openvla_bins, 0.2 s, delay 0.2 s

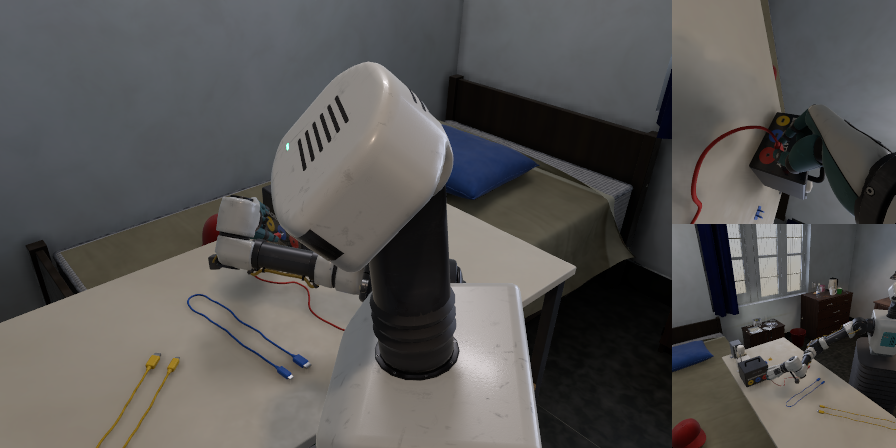R -146 26 1321, 57 35 74, -64 -38 67, 1, tips 16 35 124, 16 58 126, 6 45 63, -10 42 56, -22 42 51. Base. Camera 767, -1 -86 -51

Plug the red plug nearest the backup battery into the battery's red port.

133 135 138 129 129 129 0 128 128 128 128 128 128 128 128 128 128 128 128 128 128 128 128 128 128
